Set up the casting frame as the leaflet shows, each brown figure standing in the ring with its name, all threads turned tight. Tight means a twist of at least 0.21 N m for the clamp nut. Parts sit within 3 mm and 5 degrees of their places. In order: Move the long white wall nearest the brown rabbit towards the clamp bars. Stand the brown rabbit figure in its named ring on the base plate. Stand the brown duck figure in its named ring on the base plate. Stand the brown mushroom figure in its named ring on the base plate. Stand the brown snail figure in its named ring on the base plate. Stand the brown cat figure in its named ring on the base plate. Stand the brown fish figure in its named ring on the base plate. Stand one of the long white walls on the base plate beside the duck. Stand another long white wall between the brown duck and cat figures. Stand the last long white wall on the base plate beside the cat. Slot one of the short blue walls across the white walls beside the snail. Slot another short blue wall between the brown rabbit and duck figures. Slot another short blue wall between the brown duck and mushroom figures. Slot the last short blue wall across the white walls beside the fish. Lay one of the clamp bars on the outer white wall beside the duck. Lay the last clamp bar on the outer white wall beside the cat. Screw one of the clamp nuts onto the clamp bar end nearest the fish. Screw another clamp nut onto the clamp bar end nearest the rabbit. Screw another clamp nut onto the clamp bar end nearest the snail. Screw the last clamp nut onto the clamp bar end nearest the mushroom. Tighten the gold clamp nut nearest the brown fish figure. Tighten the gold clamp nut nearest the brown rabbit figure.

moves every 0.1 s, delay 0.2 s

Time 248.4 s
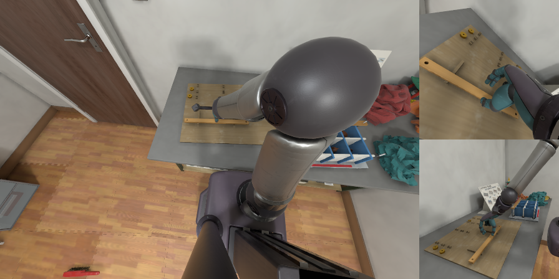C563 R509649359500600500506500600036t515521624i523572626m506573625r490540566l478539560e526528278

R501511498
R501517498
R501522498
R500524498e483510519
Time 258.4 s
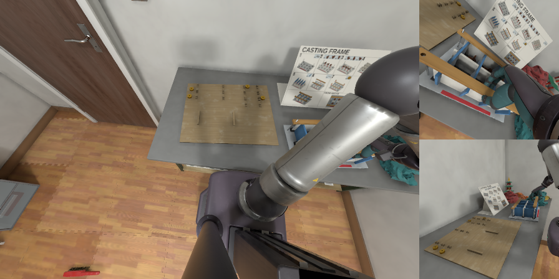C563 R643635302500600499507501600019t515528625i524561626m506562625r490543556l478542551e572539293

R500499500
hold
hold
hold
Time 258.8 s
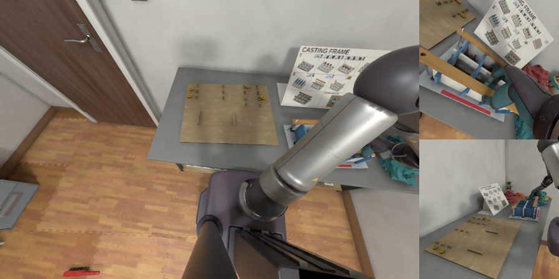C563 R643635302500600498507502600019t515528625i524561626m506562625r490543556l478542551e572539293

R499500499
R499501499
R499502499
R499503499
R499504499
R500504500
R500504500
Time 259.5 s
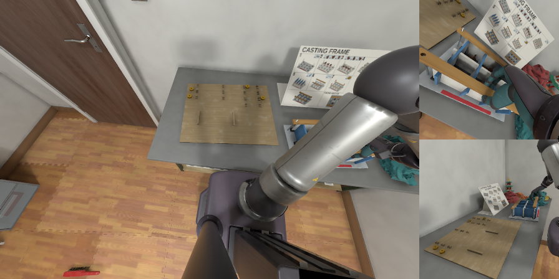C563 R643636302500600498507502600019t515528625i524561626m506562625r490543556l478542551e572539293

R500505500
R499506499
R499507499t503520494
R499507499
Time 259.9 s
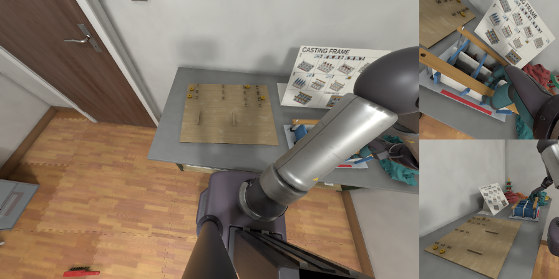C563 R643637302500600498508502600019t515528624i524561626m506562625r490543556l478542551e573539294

R499507499
R499506499
R499506499
R499505499
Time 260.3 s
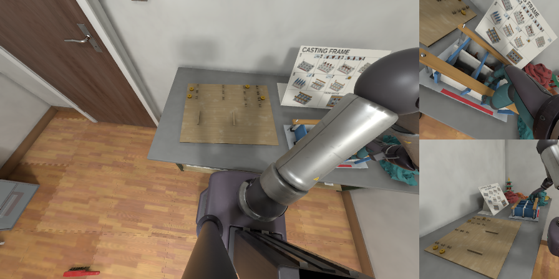C563 R643640302500600498507503600019t515528624i524561626m506562625r490543556l478542551e574540294

hold
R500502499
hold
hold
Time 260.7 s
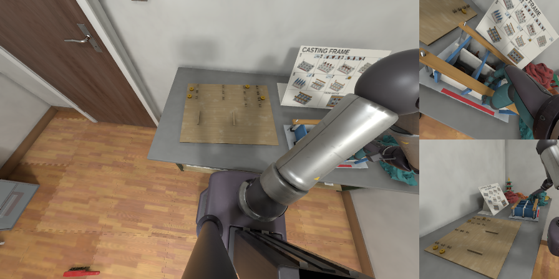C563 R643642302500600498507502600019t515528624i524561626m506562625r490543556l478542551e575541294

hold
R499500500t503515496i498492498m500495498
Rt501505499i499497499m500498499
Rt500499500i500501500m500501500
Rt500497500i500503500m500503500
Rt500495500i500505500m500505500
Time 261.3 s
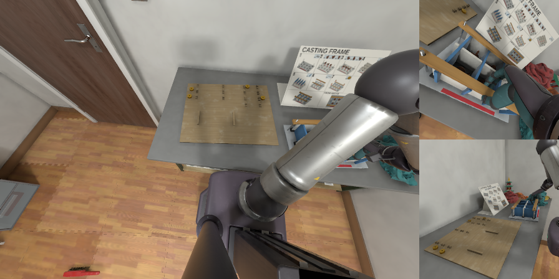C563 R643642302500600498507502600020t515527625i524562626m506563625r490543556l478542551e575541294

Rt500494499i500510499m500508500r500498504l500499504
Rt500497500i500507499m500505500r500499504l500499503
Rt500501500i500504500r500498507l501498506
Rt500502500l500499503
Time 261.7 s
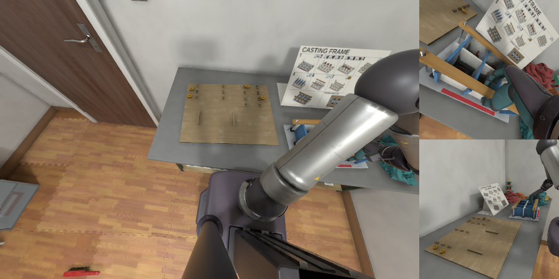C563 R643642302500600498507502600030t515522625i524567626m506568625r490543556l478541551e575541294

Ri500499500r500500504l500500503
R500498499r500500502l500500502
R499493499r500500502
R498486501
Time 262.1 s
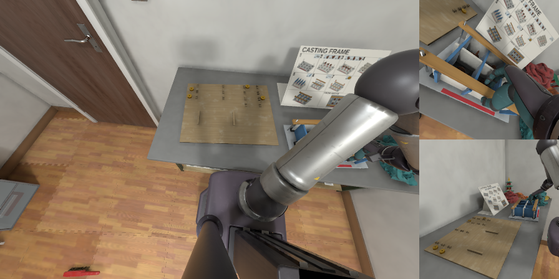C563 R643642302500600498507502600032t515523624i524571626m506570625r490541564l478540557e575541295

R493479508r500500502l501500501e483492498
R487475517
R477479532
R468487545t500497500i500503500m500503500l500499501
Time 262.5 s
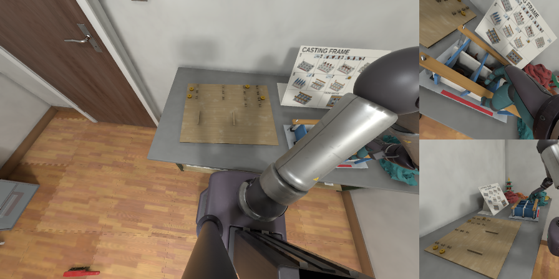C563 R642638303500600498508502600032t515523624i524570625m506570625r490541566l479540559e573539294

R460494557500501500500r500499500
R454498565
R451499569501501500500e461491499
R449499571501501500500e464493501
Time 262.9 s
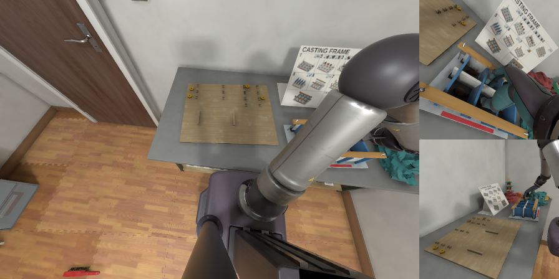C563 R633634318500600497508503600037t515521624i524573625m506573625r490540566l479539560e562535293

R449499571e467496502
R449499571501501500500e470498504
R450499571
R450499572501501500500
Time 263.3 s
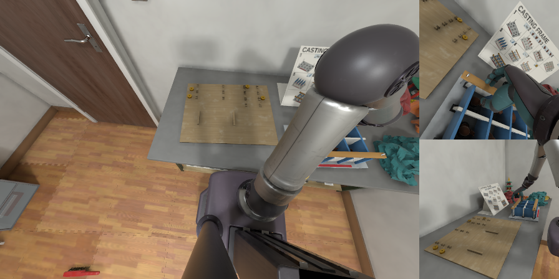C563 R618634340500600498509502600038t515520624i524573625m506573625r490540566l478539560e550533293

R449500572501501500500
R449500572
R449499571e474513522
R449499571501501499500e472516526
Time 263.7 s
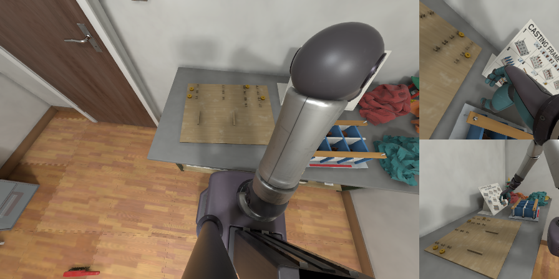C563 R603634364499600498510502599038t515520624i524573625m506573625r490540566l478539560e542534296

R450499571e471520528
R450500571502501500500e471523531
R450502571502501500500
R450506571
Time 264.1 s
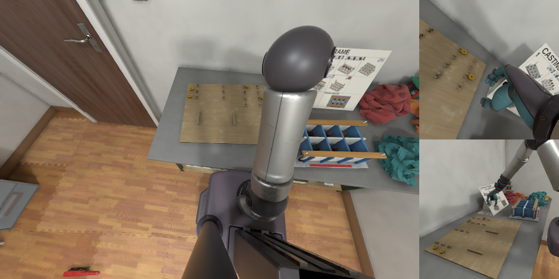C563 R588634387500600498511502599038t515520624i524573625m506573625r490540566l478539560e534538304

R450517570501501500500
R452530567
R458540558501501500500
R466544547e486545534
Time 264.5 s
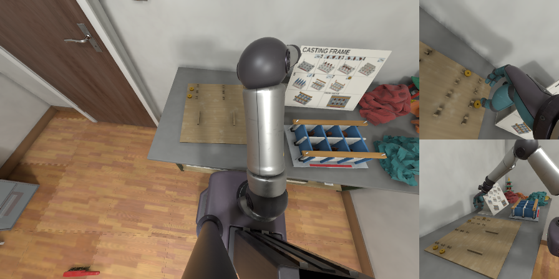C563 R573637409500600499512501599038t515520624i524573625m506573625r490540566l478539560e526547315

R478537532
R487526519
R494513509
hold
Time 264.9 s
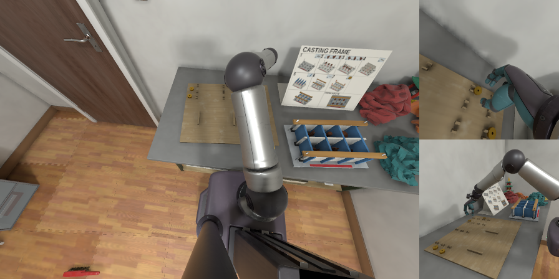C564 R562649424500600499513501599038t515520624i524573625m506573625r490540566l478539560e521561326

hold
hold
R501500498
hold
hold
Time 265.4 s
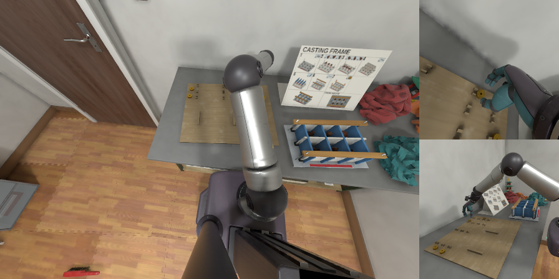C563 R561651426500600500513500599038t515520624i524573625m506573625r490540566l478539560e521564328

hold
hold
hold
R502499499
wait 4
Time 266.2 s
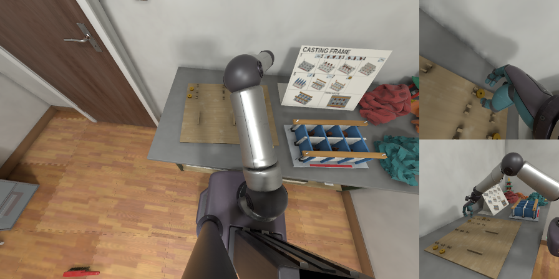C563 R561651426500600500513500599038t515520624i524573625m506573625r490540566l478539560e521564328

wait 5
R502503498
R502508498
R502517498
R501524498
R501524499
R501519499
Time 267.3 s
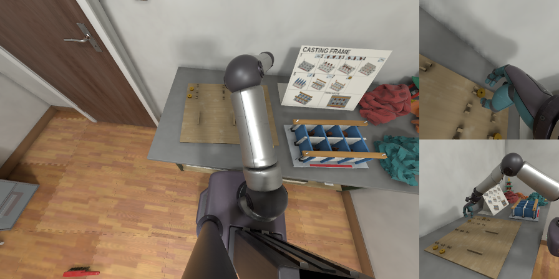C563 R562654426500600500513500599038t515520624i524573625m506573625r490540566l478539560e521564329

R501511499501500500500
hold
hold
Rt500506500i500495500m500495500
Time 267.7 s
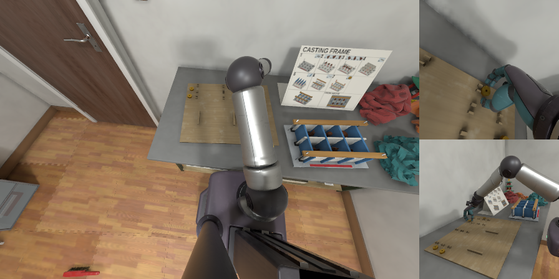C563 R562660425500600500513500599038t515520624i524573625m506573625r490540566l478539560e523566330

R500499499
Ri500495500m500495500
Rt500504500i500495500m500495500
Rt500504500i500495500m500495500
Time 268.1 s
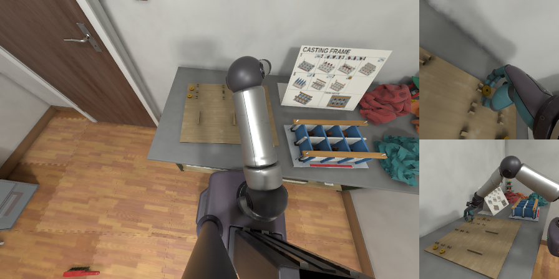C563 R562661425500600500513500599031t515524624i524570625m506570625r490540566l478539560e523566330

Ri500495500m500495500
Rt500499500m500495500
Rt500503499i499498499m500498499
Rt501509498i499497499m500497498r500501498l500501498
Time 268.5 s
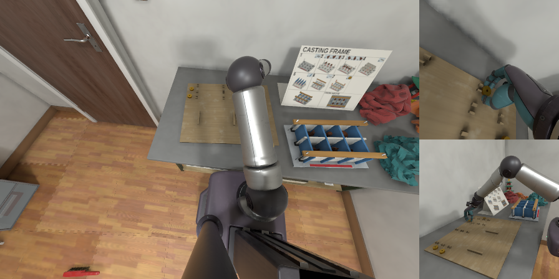C563 R562661425500600500513500599022t515527625i524565626m506565626r490540566l478539560e523566330

Rt501515496i499496498m500496497r500500497l501500497
Ri499495498r500500497l501501497
Ri499493498m499495498r500500497l501501497
Rt501512497m499494498r500500497
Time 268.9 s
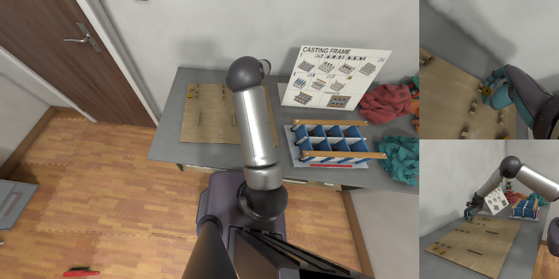C563 R562661425500600500513500599021t515528624i524564625m507564625r490540565l478539558e523566330

Rr500500497l500500498
Rr500500497l500500498
hold
Rr500501497l500501498
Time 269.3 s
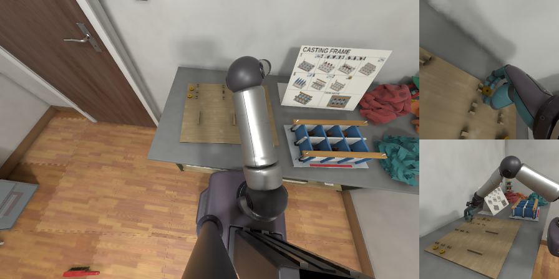C563 R562661425500600500513500599020t515529624i524564625m506563625r490540561l479540555e523566330

hold
hold
R503493497r499501498l500501498
R506485494
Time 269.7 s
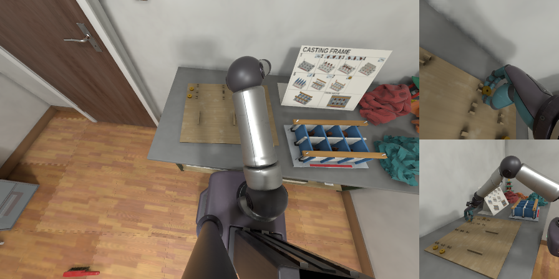C563 R562661425500600500513500599020t515529624i524564625m506563625r490541558l479541552e523566330

R516467485e502481488
R527451474r500502499e506469479
R541439460500499500500e513458470
R552435449e521454464
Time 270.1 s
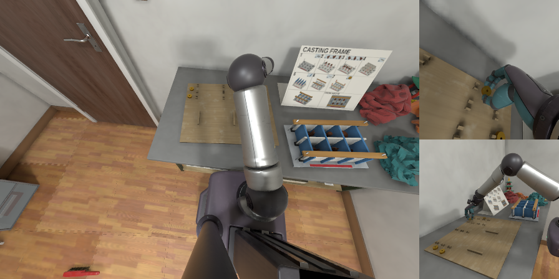C564 R564656423500600500513500599020t515529624i524564625m506563625r490542556l478542551e523564329

R561442441e527456463
R564454437499499501500e530462465
R566470435499498501500e532470470
R566484434e534477476
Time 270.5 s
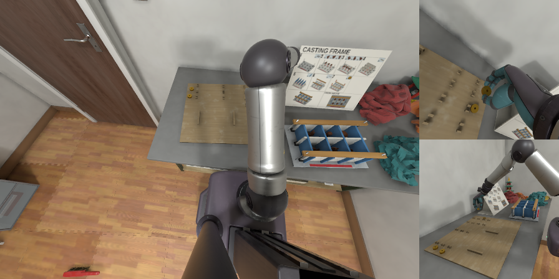C563 R580636408500600501512499599020t515529624i524564625m506563625r490543556l478542551e528550318

R566494434e534483480
R565498435500499500500e535488484
R565499435500499500500e535492487
R565499435500498500500e536496489
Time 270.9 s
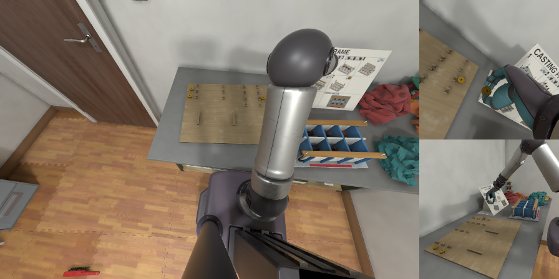C563 R600631387500600500510500599020t515529624i524564625m506563625r490543556l478542551e539541309

R566499435e537499492
R566500435e539502494
R565500435500499500500e540505496
R565500435500499500500
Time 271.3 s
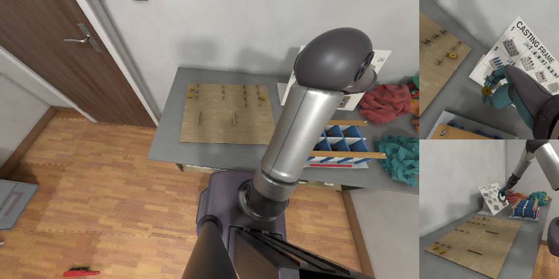C563 R620631367500600500509500600020t515529624i524564625m506563625r490543556l478542551e550539305

R565500435
R565499435500499500500
R565500435500498500500
R565499434e553521492
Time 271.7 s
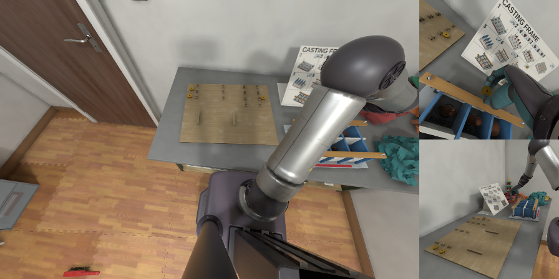C563 R640631347500600500508500600020t515529624i524564625m506563625r490543556l478542551e563541304

R565500434e555525490
R565500435499499500500
R564500436
R561500438500499500500
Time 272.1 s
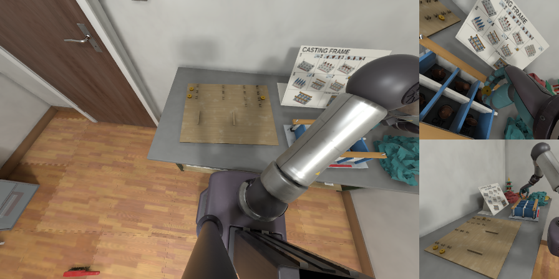C563 R661631326500600500506500600020t515529624i524564625m506563625r490543556l478542551e579547301

R553500444500499500500
R544499453t500512497m500495499
R530499468
R518500480
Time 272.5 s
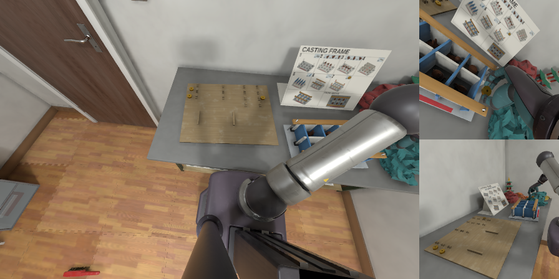C563 R679632308499600500505500600020t515529624i524564625m506563625r490543556l478542551e596556294

hold
hold
hold
hold
